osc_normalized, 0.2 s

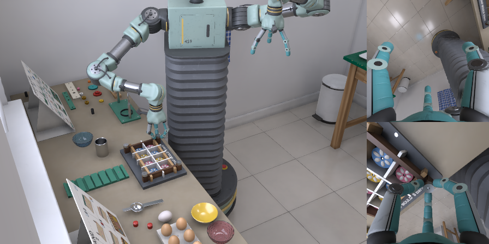R 348 -203 62, 0 0 -100, -63 77 0, 24, tips 0 -18 147, 18 10 146, -18 11 146. L 358 289 506, 0 0 -100, 34 -94 0, 142, tips 0 82 147, 71 -41 147, -71 -41 147. Base. Camera 1908 -127 1200, -83 3 -56, 4 100 -1

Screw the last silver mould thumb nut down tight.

[-0.003, 0.003, 0.006, 0.000, 0.002, -0.041, 0.90, 0.000, 0.023, 0.000, -0.014, -0.008, -0.001, 0.006, -0.006, 0.000, 0.000, 0.000, 0.000, 0.000, 0.000, 0.000, -1.00, 0.000, 0.000, 0.000, 0.000, 0.000, 0.000, 0.000, 0.000, 0.000, 0.000, 0.000, 0.000]
